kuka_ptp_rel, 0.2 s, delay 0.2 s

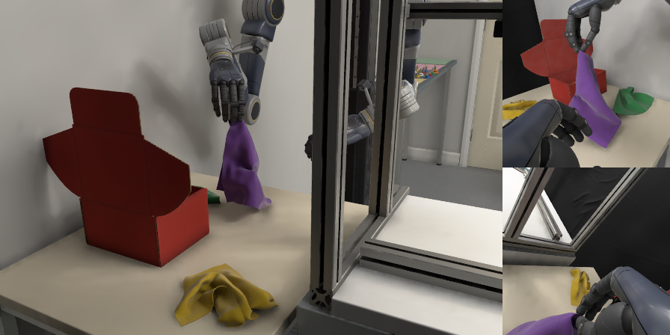R joints 10 23 -16 115 34 -91 -22, 469 -70 256, 17 16 -97, 70 68 23, 0, tips 15 41 122, 20 55 125, 4 56 124, -12 52 122, -28 54 109. L joints 13 -28 2 122 60 -74 -39, 303 68 141, -3 -60 -80, -87 40 -27, 40, tips 15 -19 124, 21 -75 125, 4 -75 125, -12 -75 122, -28 -77 110. Torso joints 662. Base. Camera 1452 559 549, -81 -49 -34, -51 86 -3

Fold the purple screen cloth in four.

R: PTP_REL {A1 -0.74, A2 1.48, A3 0.03, A4 -0.32, A5 -0.54, A6 0.09, A7 1.82}
L: PTP_REL {A1 1.87, A2 -0.45, A3 0.48, A4 -2.34, A5 4.83, A6 0.94, A7 1.22}
L: GRIP(42.5)
L: SET_thumb({thumb_x -0.1, thumb_y 0.9, thumb_z 0.0})
L: SET_ring({ring_x 0.0, ring_y -0.9, ring_z 0.0})
